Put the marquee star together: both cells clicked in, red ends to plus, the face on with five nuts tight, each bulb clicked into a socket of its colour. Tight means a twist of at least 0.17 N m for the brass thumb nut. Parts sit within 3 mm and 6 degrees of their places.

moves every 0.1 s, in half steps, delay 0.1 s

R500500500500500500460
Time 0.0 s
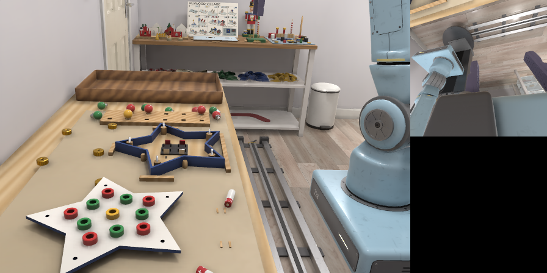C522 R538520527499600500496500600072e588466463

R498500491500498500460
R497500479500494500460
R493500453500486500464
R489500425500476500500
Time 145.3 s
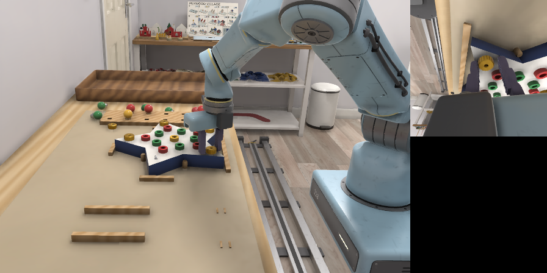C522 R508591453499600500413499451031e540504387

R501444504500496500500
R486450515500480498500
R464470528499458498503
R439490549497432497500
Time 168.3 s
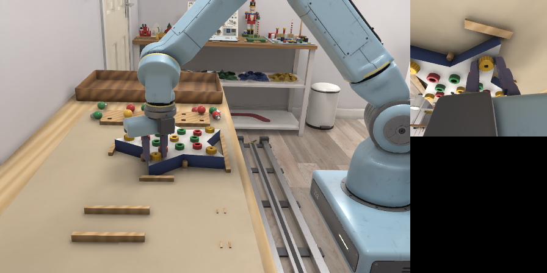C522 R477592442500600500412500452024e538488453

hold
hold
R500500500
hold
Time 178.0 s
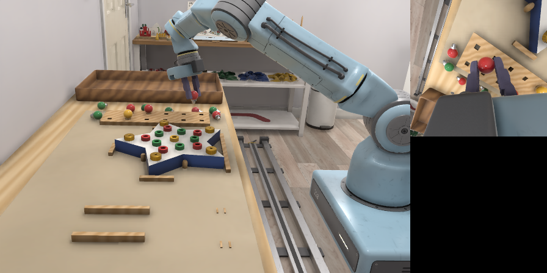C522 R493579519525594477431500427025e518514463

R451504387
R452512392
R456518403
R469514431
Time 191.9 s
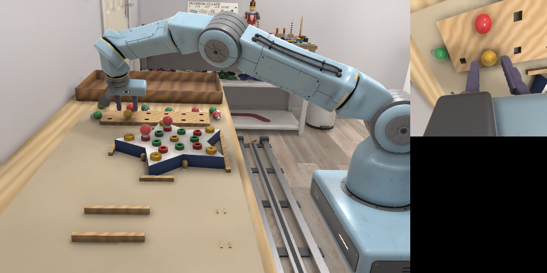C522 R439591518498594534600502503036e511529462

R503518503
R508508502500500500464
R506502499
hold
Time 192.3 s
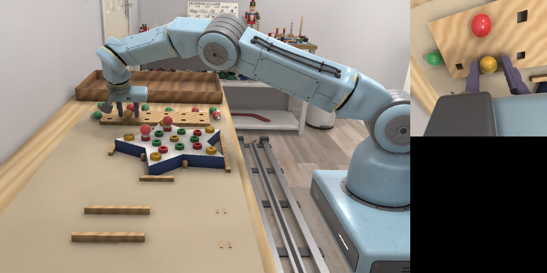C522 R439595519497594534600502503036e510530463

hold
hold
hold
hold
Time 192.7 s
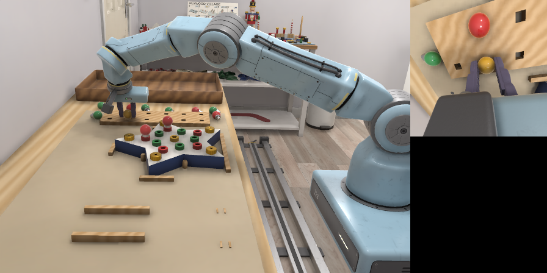C522 R440595518498594534600502503025e511529462

hold
R500486502
R500468500
R506442493
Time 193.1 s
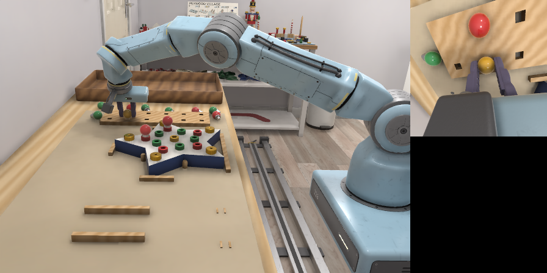C522 R440594519498594534600501503025e511529462

R512422484
R527424463
R544442445
R557466427
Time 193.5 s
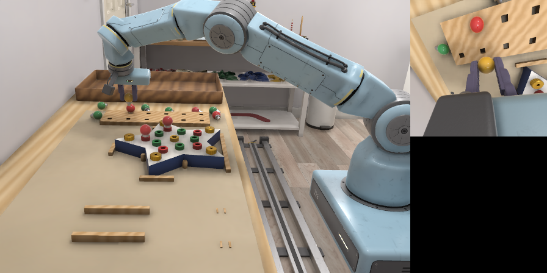C522 R443580515497594534600502503025e515518458

R564488421
R569498412
R572500406
R574502407
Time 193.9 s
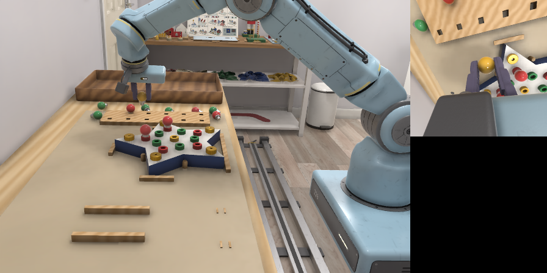C522 R456575498497594534600502503025e525500443

R574508407
R571522412
R562538420
R545534441
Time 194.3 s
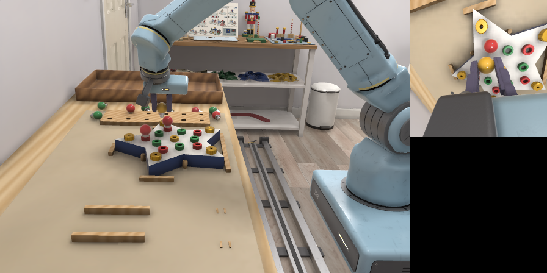C522 R472578478497594534600502503025e537488429

R530518462
R514506483
hold
hold
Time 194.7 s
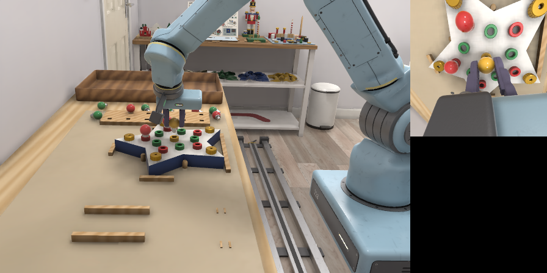C522 R480582469497594534600502503025e540486424

R498500500
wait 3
R498500500
hold
hold
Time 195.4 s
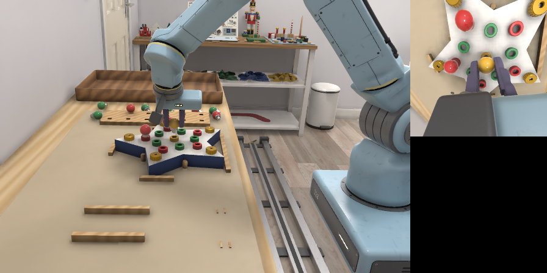C522 R479582468498594534600502503025e540486423

hold
R502502500
R502506500
R500510500
R500512500
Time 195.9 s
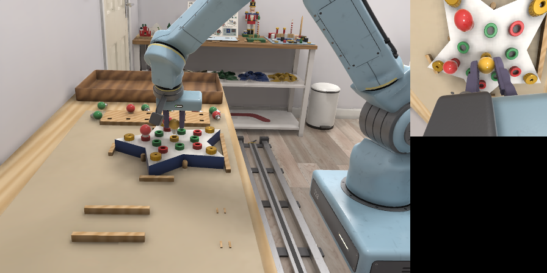C522 R479583468498594534600501503025e540487423

R500514500
R500514500
R500516500
R500518500
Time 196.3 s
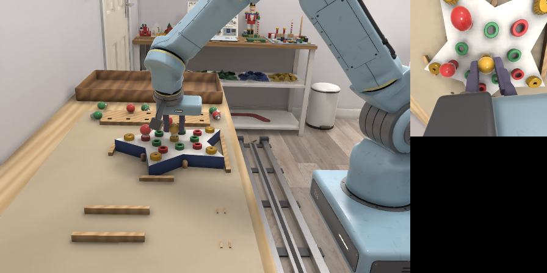C522 R479586468498594534600502503025e538488423

R500518500
R500520500
R500522500
R500524500
hold
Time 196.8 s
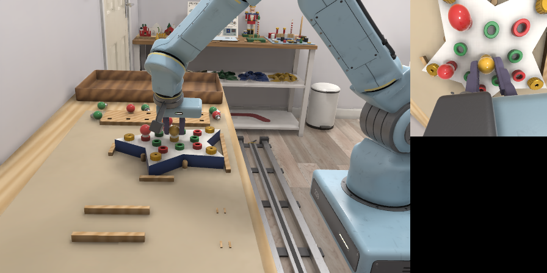C522 R479587468498594534600501503025e537489423

hold
R500512500
R500502500500500502510
R500500500500500502508
hold
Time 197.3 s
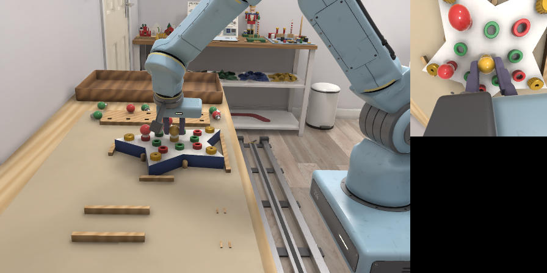C522 R479587468497594534600502503029e538489423

hold
R500498500
R498492500
R494480501
R494458501
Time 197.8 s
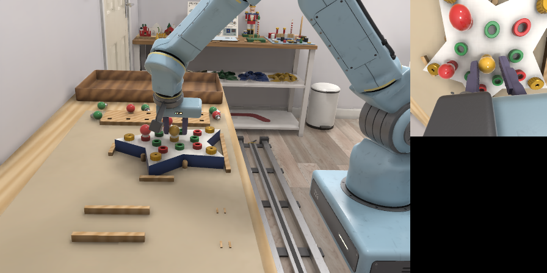C522 R479587468497594534600502503033e538488423

R495440503
R488448518500496500500
R474470539500490498503
R458490564500484498500
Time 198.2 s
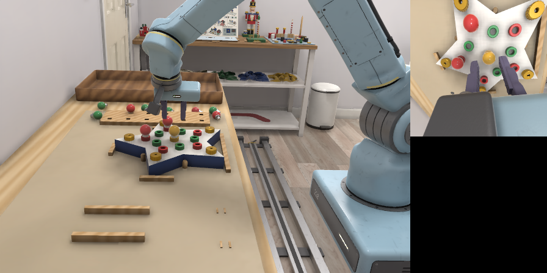C522 R477576470497594534600502504033e542485425

R444496585500480500500
R438500596500476500500
R435502599500474502500
R434502601500476502500
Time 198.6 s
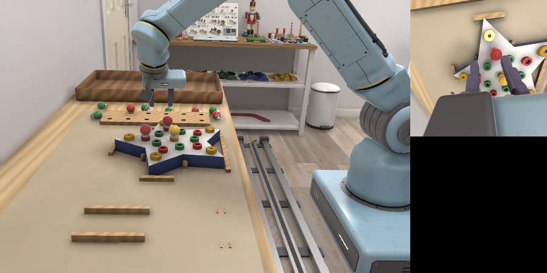C522 R466575487493594533598501519036e534490437

R434502601500476500500
R435502599500474500500
R434510601500474500500
R440530597500476502500
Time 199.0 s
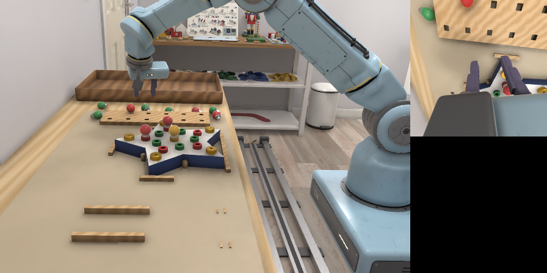C522 R452575509487594531593501537036e526500454

R446552586501478502500
R461552560502484500500
R475540535500492500500
R488520516500496502500
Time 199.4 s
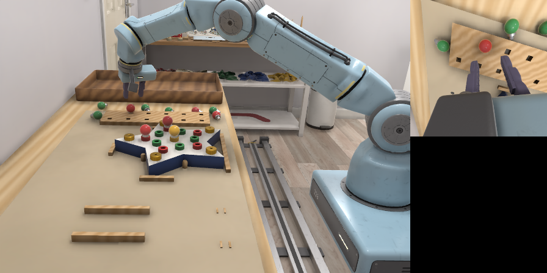C522 R441583527482594529586501551036e518518471

hold
hold
hold
R498508500
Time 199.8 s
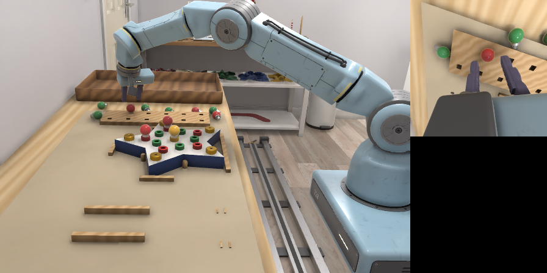C522 R439586529481594529585501552036e517521473

R498514501
R497524503
R497532505
R497534505
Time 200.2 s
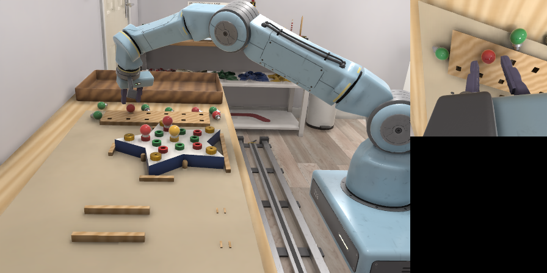C522 R439589529481594529585502552036e517523473

R497528503
R503518505
R505508505500500500464
R505500503
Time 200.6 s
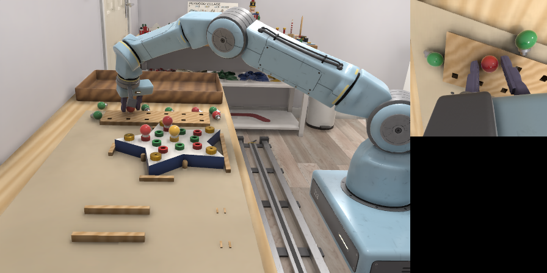C522 R438595530481594528585501552036e516526474

hold
hold
hold
hold
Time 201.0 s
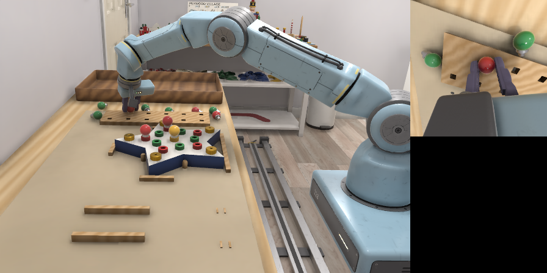C522 R439595530481594528585502552026e516526475

hold
hold
R500486500
R500468500
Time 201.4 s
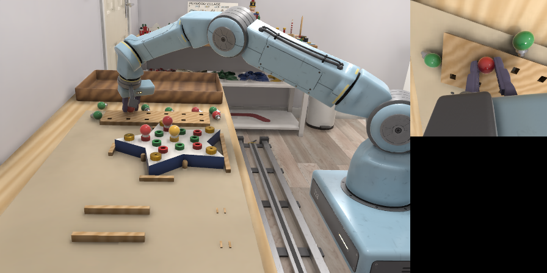C522 R439595531481594529585501552025e516526475

R503444497
R510432492
R527438474
R546462456
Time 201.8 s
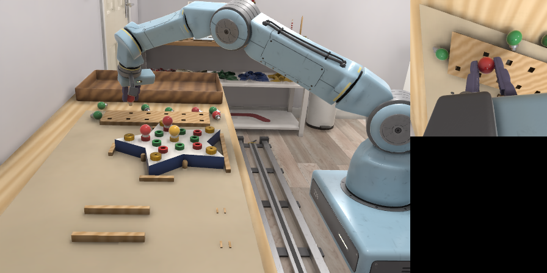C522 R440584530481594529585502552025e518520473

R558482440
R567494434
R575500428
R583500421
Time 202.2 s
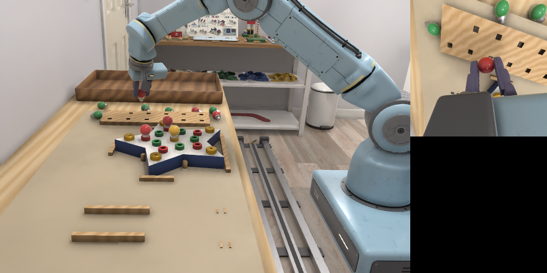C522 R452579518480594529585502552025e527502463

R584502417
R584502415
R589502414
R588504416
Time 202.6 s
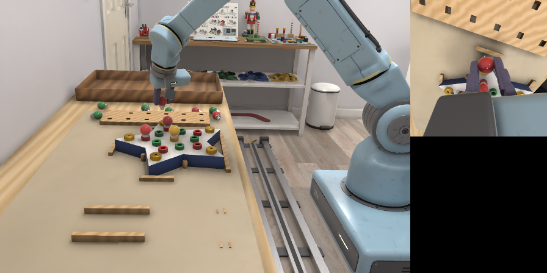C522 R470579500480594529585502552025e539487451

R583512421
R575518428
R559516442
R538506460
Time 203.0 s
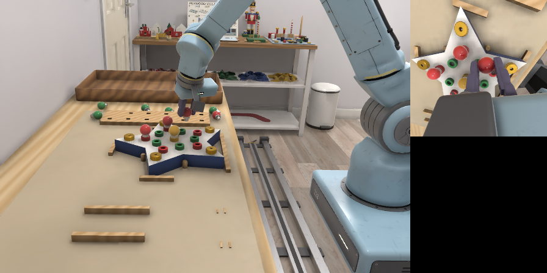C522 R488582483481594529585502552025e550478439

R519502480
hold
hold
hold
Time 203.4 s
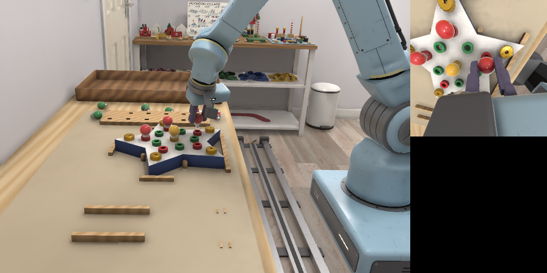C522 R494582478481594528585502552025e553476436

R500500500
R500502500
R500506500
R500510500
R500512502
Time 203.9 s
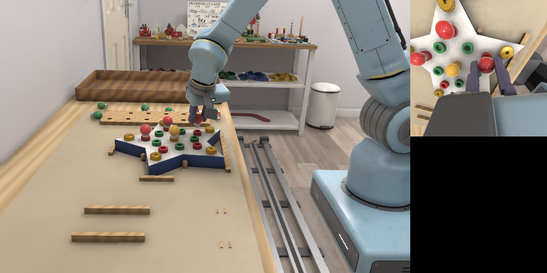C522 R494583478481594528585502552025e553476436

R500514502
R500516500
R500518500
R500518500
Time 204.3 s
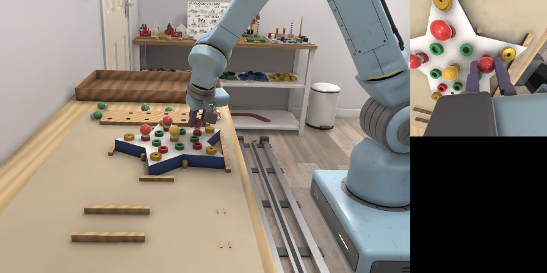C522 R494586478481594529585501552025e551478436

R500516500
R500522500
R500524500
R498524500
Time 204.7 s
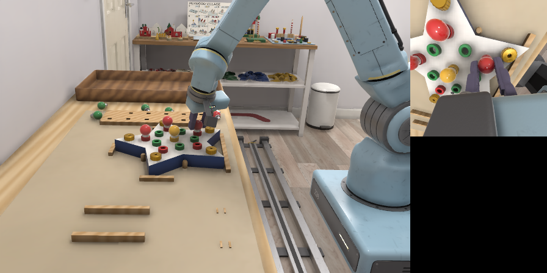C522 R494587478481594529585501552025e549478436

hold
hold
R498512500
R500504500498500500510
R500500500498500500508
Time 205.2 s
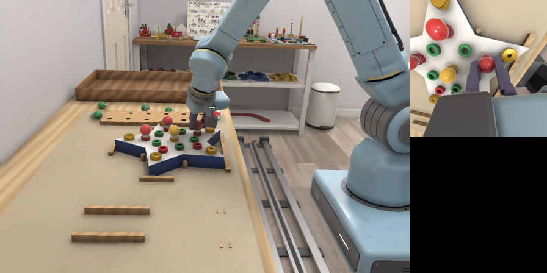C522 R494588478481594529585501552025e549478435

R500500500
hold
R500498500
R498490500
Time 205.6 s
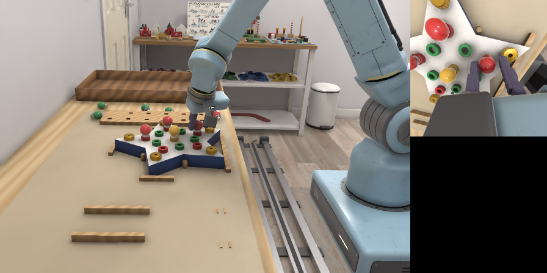C522 R494588478481594529585501552033e549478436

R495480497
R497458497
R500442502499498498500
R504450519491492494500
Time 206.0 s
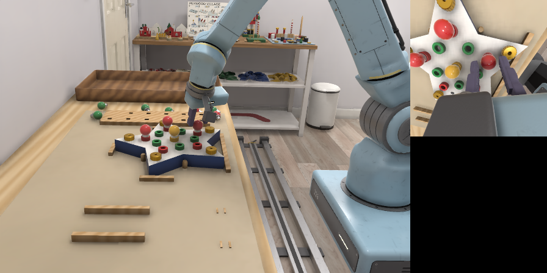C522 R493583477481594529585501552033e553476436

R506472536484484488503
R507488549479478483500
R510496554476474480500
R511502558474472479500
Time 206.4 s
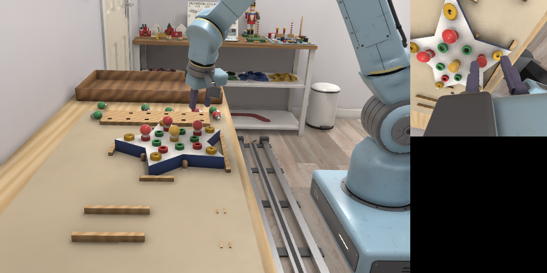C522 R494575484487598517580500561036e557474446

R513502565473470475500
R514500578473464467500
R516500586472460462500
R518502589473460458500
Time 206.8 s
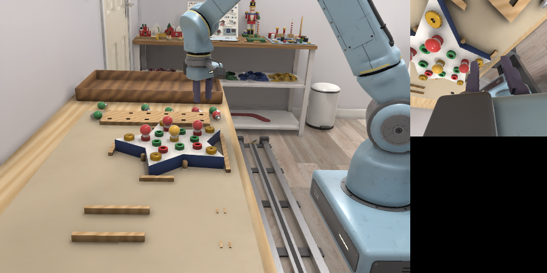C522 R497575499505600497563499578036e551480462

R520502589475460457500
R519504591478458454500
R522512596482456448500
R522526598486456447500
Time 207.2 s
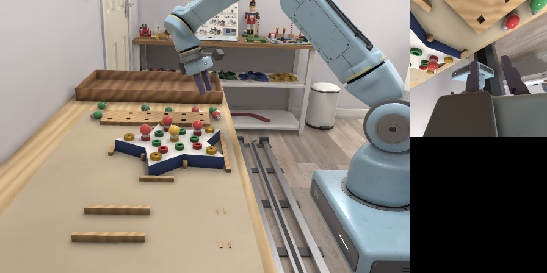C522 R501575518539591486536499593036e539496479

R518548587492460455500
R515568574495466460500
R508562543498478473500
R504542519501490488500
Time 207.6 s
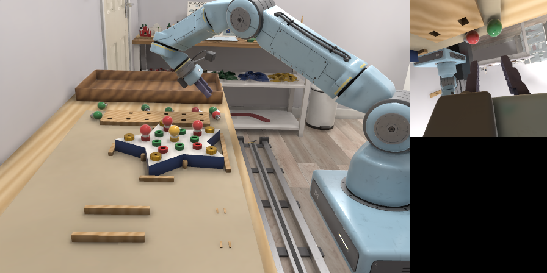C522 R505584538570571495508499600036e526520489

R502518507501496496500
hold
hold
hold
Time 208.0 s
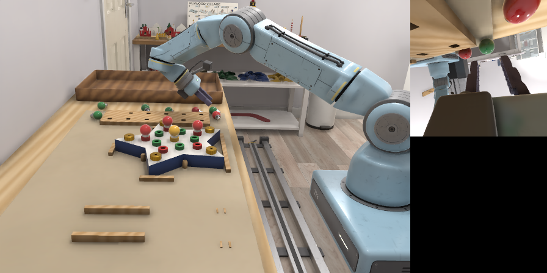C522 R505590540574567498503499600036e524526490

hold
R502506500
R504512499
R510522500500502500500
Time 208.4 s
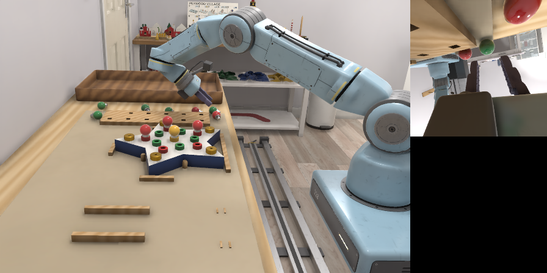C522 R506591540574567499503499600036e524526490

R515530499
R514532501
R510526500500502500500
R505516503
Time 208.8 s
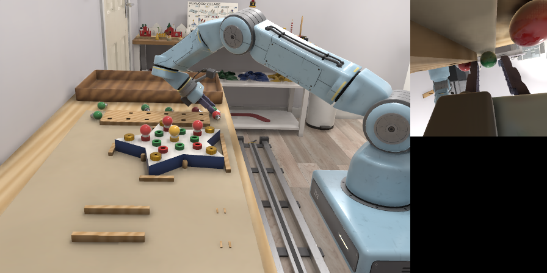C522 R508597540574567498504499600036e524527491

R502508507500500500464
R501502506
hold
hold
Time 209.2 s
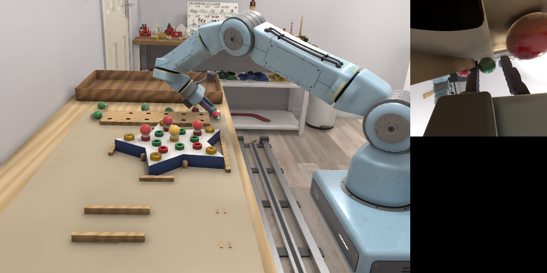C522 R509599542574567497505499600036e524529492

hold
hold
hold
hold
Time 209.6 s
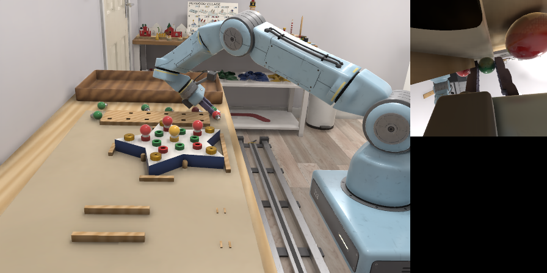C522 R509599542574567497505499600026e524529492

hold
hold
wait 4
R502500500
hold
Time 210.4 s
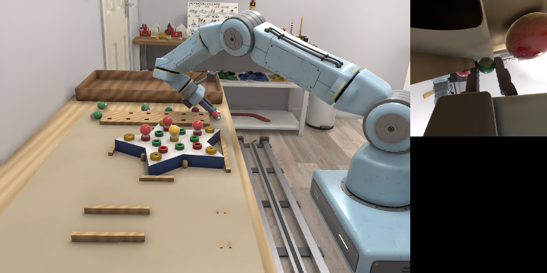C522 R509599542574567497505499600025e524529492

hold
hold
R500486500
R500466500
R500438498501500502500
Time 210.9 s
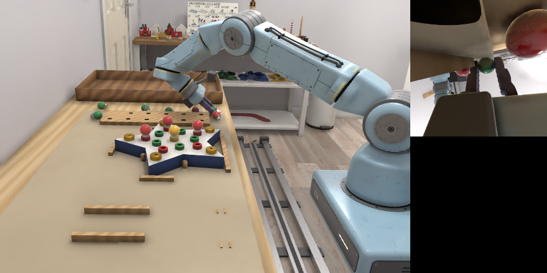C522 R509598542574567497505499600025e524528492

R498418491501502504500
R493414469503508515500
R488428446506514528500e544404470
R484454420509520539500e557392460
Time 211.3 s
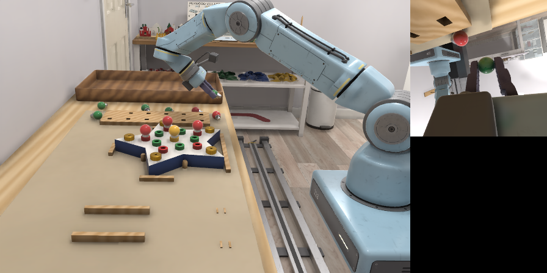C522 R509582539570571496508498600025e528516488

R479480407513524546500e561394451
R474492395519526550500
R476498395521528550500
R475502397523528549500
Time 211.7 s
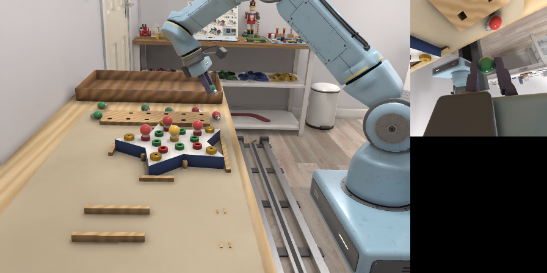C522 R505575519543590495525493597025e541494477

R475500399528530546500
R476500404528530544500
R478500412528526538500
R482500422529524534500
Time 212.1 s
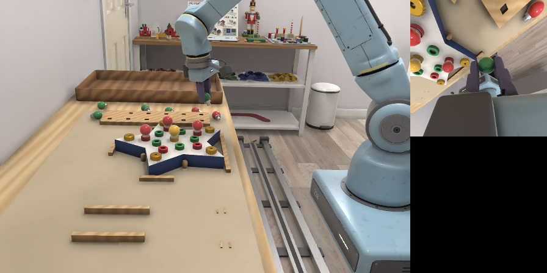C522 R499576497510599508549488587025e553479461

R482500430528524529500
R484500437525522525500
R485500443522520522500
R486500445522518520500
